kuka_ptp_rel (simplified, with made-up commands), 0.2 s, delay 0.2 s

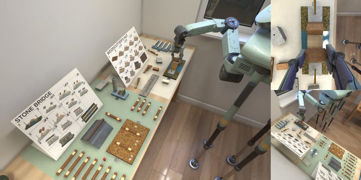R joints 61 112 -77 123 -73 97 137, 619 -14 117, 6 -20 -98, -96 -28 0, 47. Torso joints 592. Base. Camera 102 983 887, 48 -50 -72, -72 -69 0

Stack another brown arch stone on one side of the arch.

PTP_REL {A1 -0.23, A2 -0.70, A3 -1.57, A4 0.75, A5 -1.35, A6 -1.03, A7 0.55}
GRIP(38.1)
